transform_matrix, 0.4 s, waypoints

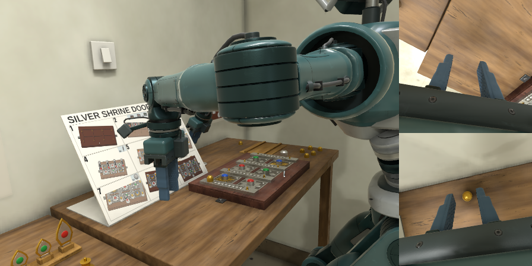R 694 -117 63, 50 0 -87, 0 -100 0, 35. L 330 410 113, 0 0 -100, 34 -94 0, 40. Base. Camera -88 834 359, 60 -77 -21, -80 -60 -5
right matrix: 0.868 0.005 0.497 0.694 0.004 -1.000 0.003 -0.117 0.497 0.000 -0.868 0.063; gripper: 0.035
left matrix: 0.939 0.344 0.000 0.330 0.344 -0.939 -0.002 0.410 -0.001 0.002 -1.000 0.113; gripper: 0.040
base: 0.000 0.000 0.000

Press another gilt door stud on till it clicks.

right matrix: 0.865 0.005 0.502 0.694 0.006 -1.000 -0.001 -0.116 0.502 0.004 -0.865 0.018
left gripper: 0.041
